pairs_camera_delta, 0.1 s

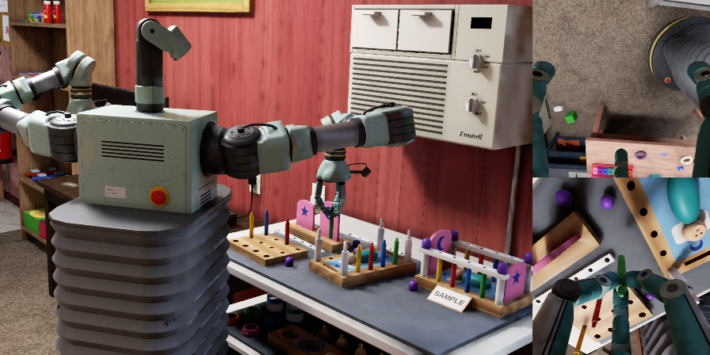R 185 94 1909, -3 97 22, -50 18 -84, 6, tips 0 -11 146, 10 6 146, -10 5 146. L -540 -85 2001, -2 97 22, 97 8 -25, 142, tips 0 82 147, 71 -41 147, -71 -41 147. Base. Camera 669, 2 -97 -23

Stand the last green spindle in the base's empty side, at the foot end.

R: position x=+73 y=+8 z=-9 rotation rx=+0.0 ry=+0.0 rz=-0.3 grip=-6 thumb thumb_x=+0 thumb_y=+11 thumb_z=-6 index index_x=-14 index_y=-8 index_z=-9 middle middle_x=+15 middle_y=-8 middle_z=-10 | L: position x=+0 y=+0 z=+0 | base forward=+0 left=+0 turn_left=+0.0
